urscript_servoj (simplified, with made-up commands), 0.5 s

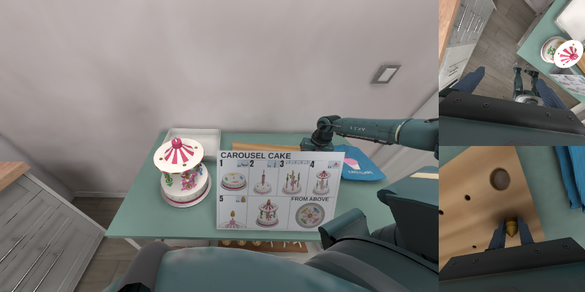R joints 95 80 -122 76 -81 64 -147, 384 -582 53, -1 1 -100, -64 -77 0, 26. L joints -30 147 49 61 132 -112 18, 458 316 538, 0 0 -100, 0 -100 0, 110. Torso joints 460. Base. Head -22 41. Camera 108 -31 556, 70 -28 -66, -37 -93 0
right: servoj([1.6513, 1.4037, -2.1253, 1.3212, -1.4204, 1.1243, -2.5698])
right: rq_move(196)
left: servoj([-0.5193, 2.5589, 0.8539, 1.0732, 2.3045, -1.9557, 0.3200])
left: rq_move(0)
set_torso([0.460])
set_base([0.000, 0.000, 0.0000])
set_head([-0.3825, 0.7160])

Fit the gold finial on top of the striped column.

right: servoj([1.7070, 1.4363, -2.0879, 1.3812, -1.4663, 1.2083, -2.5451])
right: rq_move(209)
set_base([0.000, 0.000, -0.0002])
